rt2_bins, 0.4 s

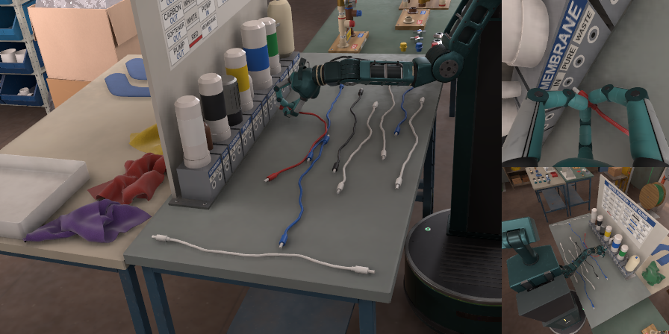R 231 -598 35, -1 -67 -74, 2 74 -67, 6, tips 0 -6 128, 12 7 136, -12 7 136. Base. Camera 1872 -43 850, -80 -33 -50, -32 94 -12

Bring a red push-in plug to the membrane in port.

0 128 117 127 125 128 131 255 128 128 128 128 128 128 128 128 128 128 128 128
